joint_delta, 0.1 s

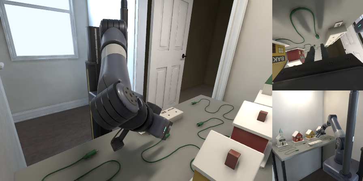R joints 31 63 46 41 106 51, 570 -137 65, -11 80 -59, -99 -13 1, 23. Torso joints 387. Base. Camera 797 -436 309, -73 61 -33, 63 77 3

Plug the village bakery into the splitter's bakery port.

R497497512500491496500 B500500500
